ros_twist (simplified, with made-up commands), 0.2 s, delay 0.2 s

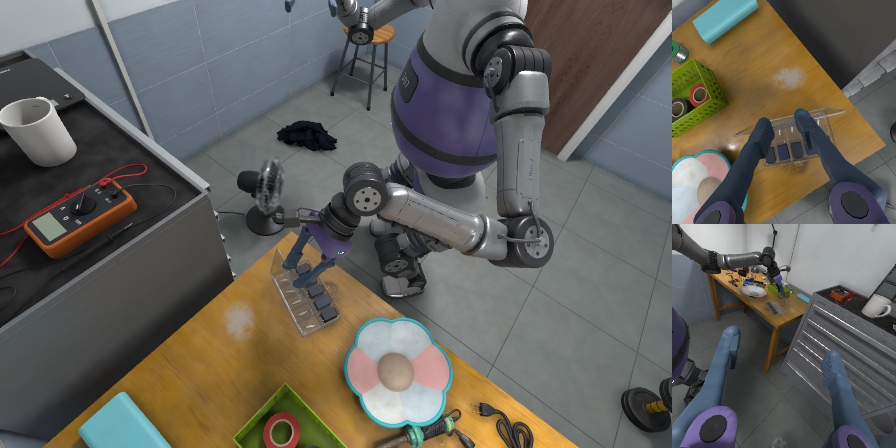R 428 -110 325, 12 95 -29, 99 -13 -1, 100. L 489 545 137, 52 24 -82, 41 -91 -1, 28. Camera 504 870 726, -13 -59 -80, -99 10 9

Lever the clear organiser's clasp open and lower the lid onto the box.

right_twist: {linear: {x: 0.000, y: 0.000, z: 0.000}, angular: {x: 0.00, y: 0.00, z: 0.00}}
right_gripper: {position: 0.100}
left_twist: {linear: {x: -0.106, y: -0.045, z: -0.102}, angular: {x: 0.21, y: -0.51, z: -0.01}}
left_gripper: {position: 0.025}
